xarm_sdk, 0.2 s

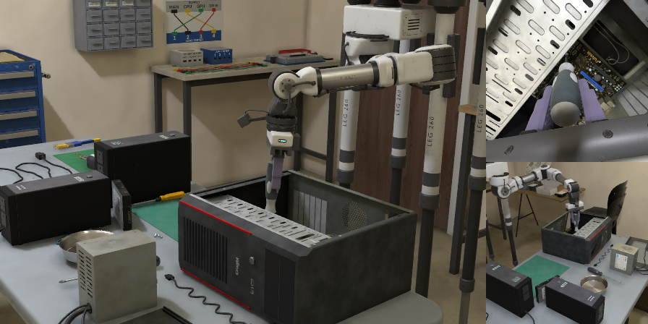R 732 142 228, 9 -1 -100, -63 -78 -5, 31. Base. Camera 1837 1256 731, -64 -71 -28, -75 67 1
arm.set_servo_cartesian([731.7, 141.7, 228.4, -177.4, -4.3, -38.9])
arm.set_gripper_position(239)
base.move(0.0, 0.0, 0.0)

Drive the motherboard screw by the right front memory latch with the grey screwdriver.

arm.set_servo_cartesian([735.2, 144.4, 219.4, -175.8, -2.2, -70.5])
arm.set_gripper_position(167)
base.move(0.0, -0.1, 0.0)
